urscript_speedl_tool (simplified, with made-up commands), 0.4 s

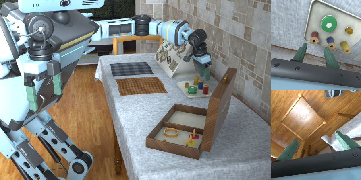R -260 377 878, 0 100 0, 34 0 94, 110. L 345 559 1568, 25 96 8, -28 0 96, 50. Base. Camera 658, 0 37 93, 100 1 0

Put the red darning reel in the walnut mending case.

right: speedl(in_tool([0.000, 0.000, 0.000, 0.00, 0.00, 0.00]), a=5)
right: rq_move(0)
left: speedl(in_tool([0.000, -0.003, 0.022, 0.00, 0.00, -0.01]), a=5)
left: rq_move(139)
set_base([0.000, 0.000, 0.000])
